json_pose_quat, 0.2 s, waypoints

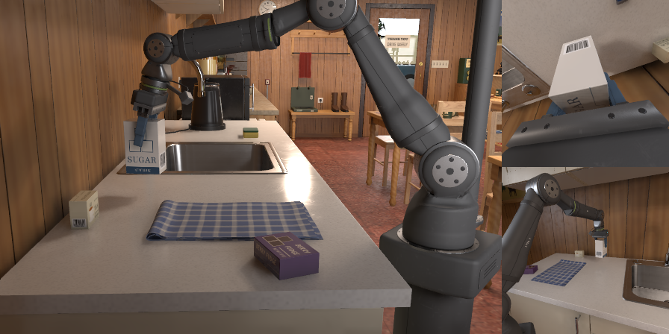R 371 -612 137, 15 -21 -97, 81 59 0, 59. Camera 1038 347 330, -72 -65 -23, -67 74 1
{"arm": {"position": [0.371, -0.612, 0.137], "rotation": [0.113, 0.452, 0.883, -0.059], "gripper": 0.059}}

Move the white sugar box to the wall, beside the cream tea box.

{"arm": {"position": [0.418, -0.613, 0.134], "rotation": [0.121, 0.389, 0.912, -0.052], "gripper": 0.054}}
